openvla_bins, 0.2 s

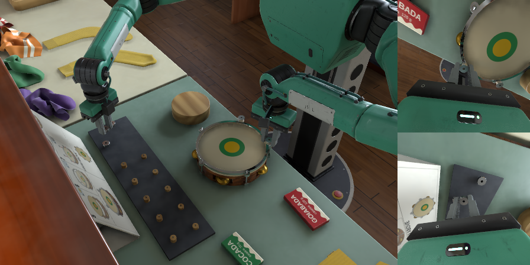R -288 -15 1179, 1 72 70, 53 -60 60, 21. L 202 20 1091, 2 70 71, -80 -41 43, 21. Base. Camera 877, -1 -71 -71

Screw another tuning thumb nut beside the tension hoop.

158 125 103 127 98 99 26 128 128 128 128 128 128 25 128 128 128
